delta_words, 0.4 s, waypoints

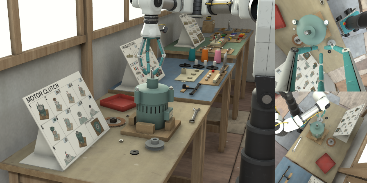R 53 401 1585, -1 100 -1, 17 0 -99, 25, tips 0 -20 200, 16 10 199, -16 9 199. Base. Camera 696, 0 29 96, 100 -1 0

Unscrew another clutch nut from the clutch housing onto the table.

R right 73 up 2 away 38 cw 19 tipright 1 close 1t500500500i500500500m501499500 B500500500
